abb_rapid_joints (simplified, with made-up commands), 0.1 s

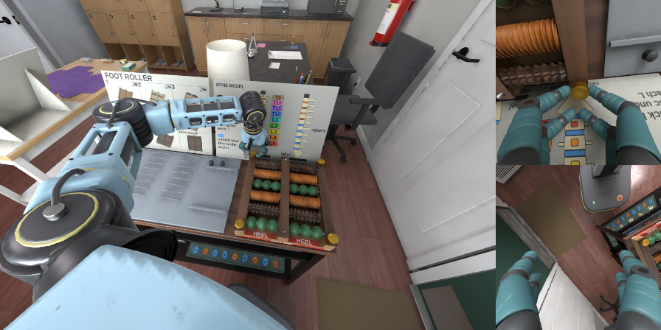R joints 122 84 -91 131 114 -110 -29, 316 -301 263, 0 0 -100, 16 99 0, 112, tips 19 -66 131, 19 66 131, -19 66 131, -19 -66 131. L joints 80 57 -85 99 -110 79 151, 543 289 76, 26 9 -96, -29 96 1, 21, tips 19 20 131, 19 -17 131, -19 -11 128, -19 8 128. Torso joints 609. Base. Head 33 49. Camera 119 42 547, 55 36 -75, 55 -84 0
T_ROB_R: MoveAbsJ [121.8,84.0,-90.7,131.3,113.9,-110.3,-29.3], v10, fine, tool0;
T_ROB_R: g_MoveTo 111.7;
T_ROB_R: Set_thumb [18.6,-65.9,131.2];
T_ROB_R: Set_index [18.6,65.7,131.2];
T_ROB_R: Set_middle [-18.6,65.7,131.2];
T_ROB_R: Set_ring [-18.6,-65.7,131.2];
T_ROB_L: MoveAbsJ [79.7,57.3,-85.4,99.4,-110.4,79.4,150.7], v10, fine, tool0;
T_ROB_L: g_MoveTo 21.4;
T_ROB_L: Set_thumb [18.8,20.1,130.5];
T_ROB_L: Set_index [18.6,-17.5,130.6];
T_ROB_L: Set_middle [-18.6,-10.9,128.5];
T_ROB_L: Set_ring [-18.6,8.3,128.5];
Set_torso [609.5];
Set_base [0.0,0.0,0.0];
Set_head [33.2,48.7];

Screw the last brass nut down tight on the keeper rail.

T_ROB_R: MoveAbsJ [121.7,84.1,-90.8,131.4,113.7,-110.1,-29.3], v10, fine, tool0;
T_ROB_L: MoveAbsJ [80.3,60.1,-86.3,98.9,-103.2,72.4,119.7], v150, fine, tool0;
T_ROB_L: g_MoveTo 4.3;
T_ROB_L: Set_thumb [18.9,-8.9,115.5];
T_ROB_L: Set_index [18.6,23.6,103.6];
T_ROB_L: Set_middle [-18.6,22.1,105.5];
T_ROB_L: Set_ring [-18.6,-23.7,104.5];
Set_torso [610.4];
Set_base [0.1,-0.1,0.0];
